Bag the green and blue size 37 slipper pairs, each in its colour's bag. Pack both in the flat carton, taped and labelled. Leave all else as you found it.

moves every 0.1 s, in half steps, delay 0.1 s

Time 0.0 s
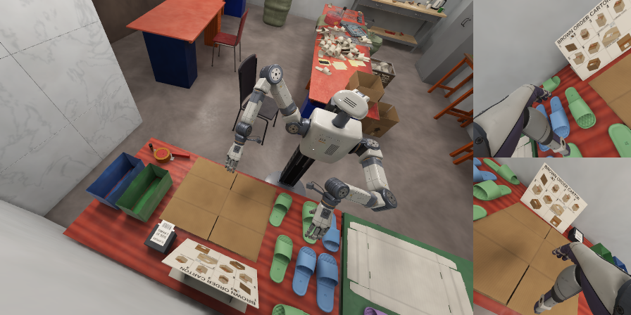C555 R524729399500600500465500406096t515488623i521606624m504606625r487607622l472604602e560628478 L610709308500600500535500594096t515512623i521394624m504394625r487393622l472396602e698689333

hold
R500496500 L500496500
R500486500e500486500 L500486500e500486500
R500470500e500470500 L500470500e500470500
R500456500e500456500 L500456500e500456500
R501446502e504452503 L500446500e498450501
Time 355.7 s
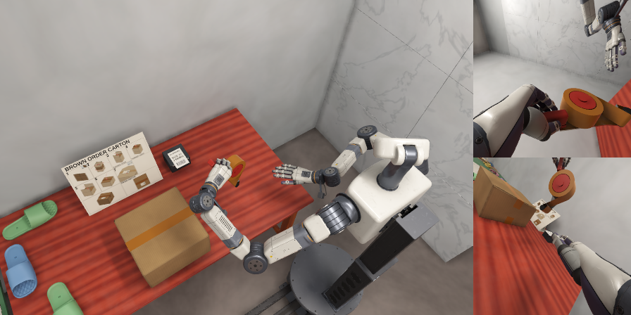C556 R569881464461591512413459528030t555604575i527644597m504654602r482645598l460623585e667849511 L487816445494561579428552454016t514471624i520439626m503440625r488441620l472442609e520848361

hold
hold
hold
hold
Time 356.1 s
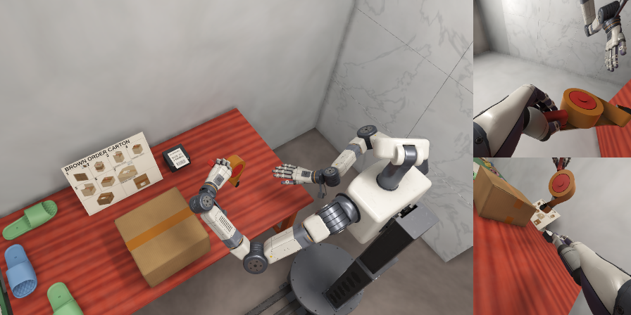C556 R568881464461591513413459528030t555604575i527644597m504654602r482645598l460623585e667849511 L487816445494561579428552455016t514471624i520439626m503440625r488441620l472442609e520848361

Lt501469488i500517493r501507497l501503499
hold
hold
hold
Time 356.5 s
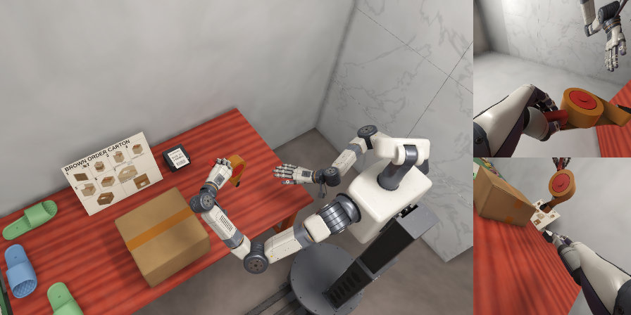C556 R568881464461591512413459528030t555604575i527644597m504654602r482645598l460623585e667849511 L487816445494561579428552455016t514471624i522439626m503440625r488442620l473442609e520848361

hold
hold
R527506536498508499500 L518522500498492486500
R551510572499516497500e572486520 L531548500494484472500
R570508597499522497500e594476527 L544566502491480464500
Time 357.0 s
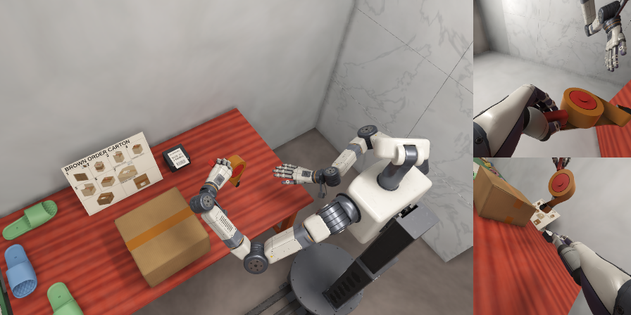C556 R573882470463592514414460533030t555604575i527644597m504654602r482645598l460623585e674848513 L489821445496563577435557450016t514471624i522440625m503440625r488442620l473442609e524852359

R570500597498522499500e591470523 L544560502491480464500
R568494596496522498500e591466519 L542562501491480464500
R566490597497522496500e589460515 L540562500491480464500t502468488m501507497r501506497l501502499
R566484596499522497500e586456511 L540564500493480465500
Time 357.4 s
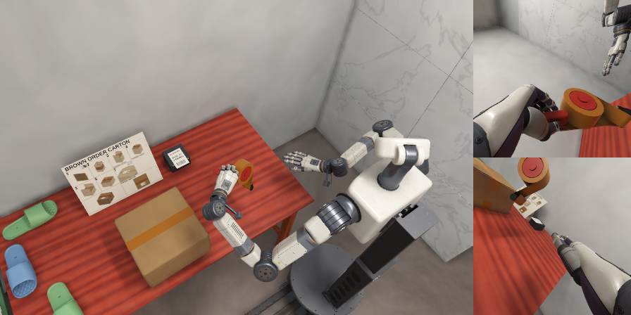C556 R585882487466592517419462544030t555604575i527644597m504654602r482645598l460623585e692841517 L497832446500568573454565439016t514471624i522440625m503440625r488442620l473442609e535861354

R567478594499520497500e584454506 L540564500493480465500
R567472594499520497500e583450503 L541562503491480464500
R564468592499520497500e573446501 L541560503491480464500
R562464591499522497500 L539562502491480464500
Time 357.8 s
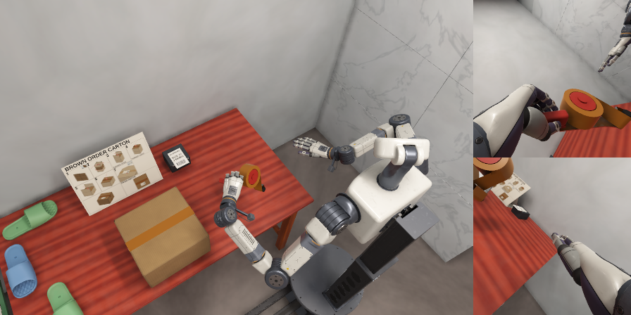C556 R598877506470593521425463556030t555604575i527644597m504654602r482645598l460623585e708831518 L505845446507572569480569430017t514472624i522440625m504441625r488442619l473442608e547868349

R562460591497520496500 L538564499491480464500
R561456588497520496500 L540564500493480465500
R563450589499520497500 L540564500493480465500
R560446586499520497500e552446486 L540564500491480464500t503467488r500505498l500501500
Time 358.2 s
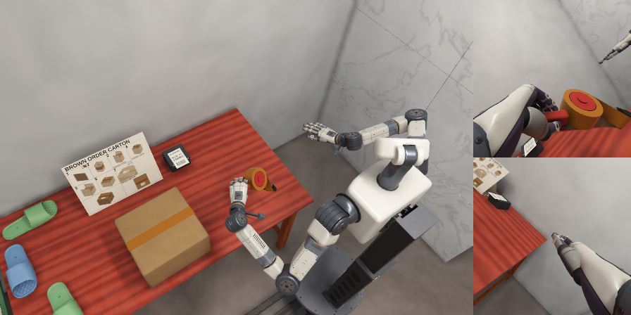C556 R610869524475594523433466566030t555604575i527644597m504654602r482645598l460623585e721821516 L513858446514574566506566425017t514472624i522440626m504441625r488442619l473442608e560873345

R559444588499520497500e550444485 L539564502491480464500
R557440584499518497500 L539564502491480464500
R557438582499518497500 L540564500491480464500
R557432579499518497500 L540564500491480464500
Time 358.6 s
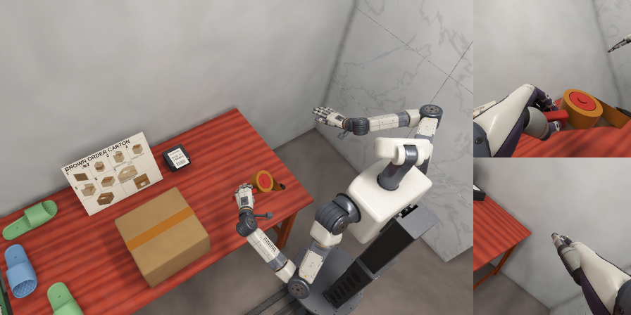C556 R622858541480595525442468575030t555604575i527644597m504654602r482645598l460623585e731811512 L521872446523574563531556423016t515471625i522439626m504440625r488442619l473442609e572875342

R551434572498516499500 L540564500493480465500
R532454547498512499500 L539564502493480465500
R514480521 L540566500491480464500
L540566500491480464500
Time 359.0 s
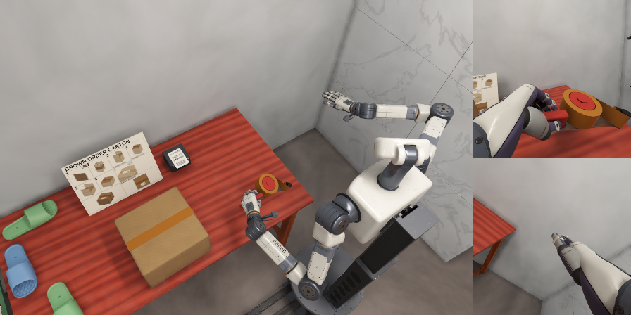C556 R630847553483595526449469580030t555604575i527644597m504654602r482645598l460623585e734807510 L529885446531571563553541426016t515471625i522439626m504440625r488442619l473442609e584876341

L538566499491480464500e550500498
L540564500493480465500e538496490
L538560501494482468500t504468487e525492486
L525540499495488478500e515494487
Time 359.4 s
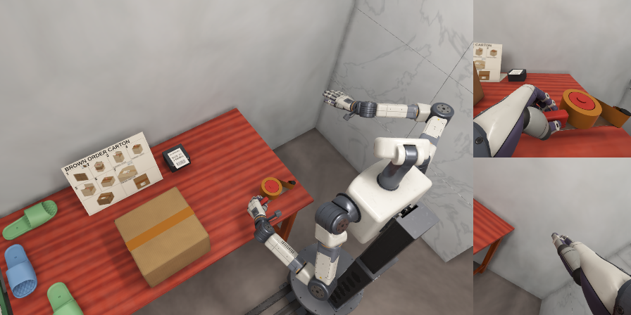C556 R630847553483595526449469580030t555604575i527644597m504654602r482645598l460623585e734808510 L537898447539567563571522433016t515470625i522438626m504440625r488442619l473442609e592876340

L509514500e504496496
Le501498498
hold
hold
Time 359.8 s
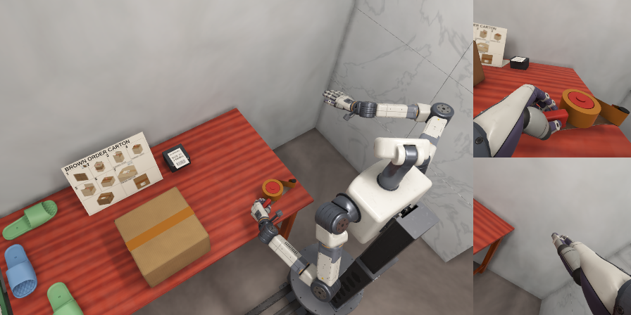C556 R630847553483595526449469580030t555604575i527644597m504654602r482645598l460623585e734807510 L540902447541566563574516435016t516470624i522438626m504440625r488442619l473442609e593875340

L501496498503500499500
L501502498
L501534498510504498500
L499566497516506499500
L497574496515506501500t502469487i498520492
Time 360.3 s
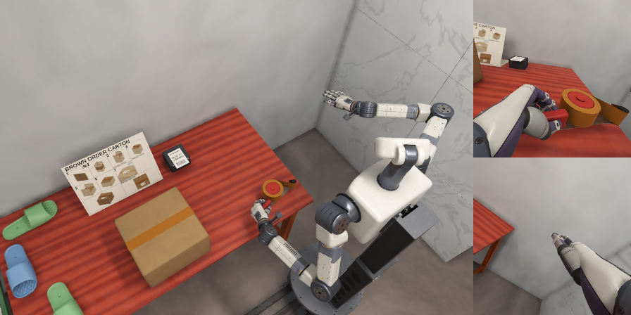C556 R630847553483595526449469580030t555604575i527644597m504654602r482645598l460623585e734807510 L540908446543563565573519434016t516470624i522438626m504440625r488442619l473442609e592875340

L499556497511502501500e494506508
L500542500507502499500e485500499
L501532498e485500499
L500520500e496502503
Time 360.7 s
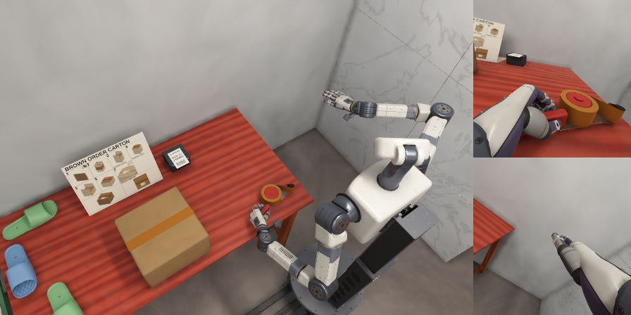C556 R630847553483595526449469580030t555604575i527644597m504654602r482645598l460623585e734807510 L540918446544560567572522434016t516469624i519437626m504440625r488443619l473443608e590876340

L500508500500500500500t500477492i501516494m501506497r500503499e503502504
Lt500492498i501505499m500502499r500501500
Lt500501500i500499500m500499500r500499500l500499500
Lt500503500i499496500m500497500r500497500l500496500
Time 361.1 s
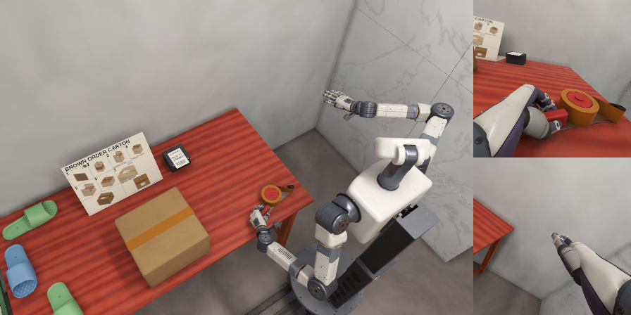C556 R630847553483595526449469580030t555604575i527644597m504654602r482645598l460623585e734807510 L540919446544560567571522434018t516471625i520437626m504439625r488442619l473443608e590876341

Lt500504500i499495500m500495500r500495500l500494500
Lt500514499i500484499m500485500r500482502l498482501
Lt500521499i501480499m500481500r500475502l500477502
Lt499517499l500480501
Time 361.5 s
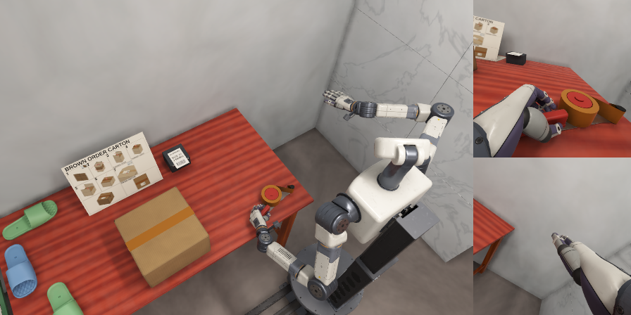C556 R630847553483595526449469580030t555604575i527644597m504654602r482645598l460623585e734807510 L540919446544560567572522434044t516484624i519422626m504426626r487426621l472426610e590876341

Lt499509500i501492500m500489500
Lt499502500i501498500m500494500r500496500l500494499
hold
hold
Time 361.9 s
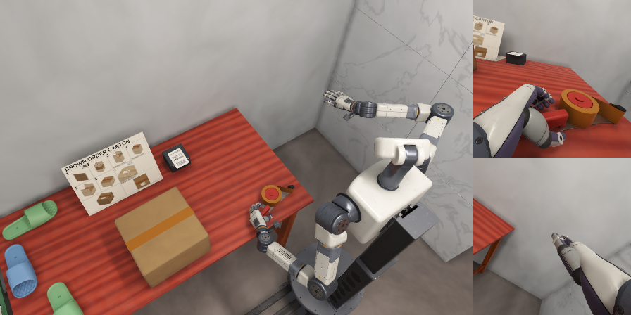C556 R630847553483595526449469580030t555604575i527644597m504654602r482645598l460623585e734807510 L540919446544560567572522434063t515492624i521415625m504415625r487415621l472412610e590876341

L501496498
L496478494
L492456489
L489432486
L488416483
